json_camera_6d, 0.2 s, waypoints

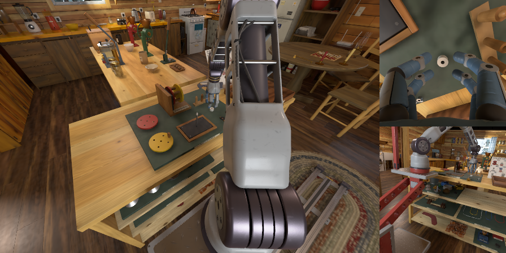R 131 -143 851, 0 71 70, -15 -69 70, 36, tips 19 -26 146, 18 26 146, -18 26 147, -18 -25 147. Base. Head -34 44. Camera 1385, 0 -71 -70
{"arm": {"position": [0.131, -0.143, 0.851], "rotation": [-0.989, 0.104, -0.103, -0.146, -0.695, 0.704], "gripper": 0.036, "thumb": [0.019, -0.026, 0.146], "index": [0.018, 0.026, 0.146], "middle": [-0.018, 0.026, 0.147], "ring": [-0.018, -0.025, 0.147]}, "base": [0.000, 0.000, 0.000], "head": [-0.598, 0.775]}

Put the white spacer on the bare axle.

{"arm": {"position": [0.151, -0.138, 0.860], "rotation": [-0.989, 0.103, -0.102, -0.146, -0.695, 0.704], "gripper": 0.036, "thumb": [0.019, -0.026, 0.146], "index": [0.018, 0.026, 0.146], "middle": [-0.018, 0.025, 0.146], "ring": [-0.018, -0.026, 0.147]}, "base": [0.000, 0.000, 0.000], "head": [-0.596, 0.775]}
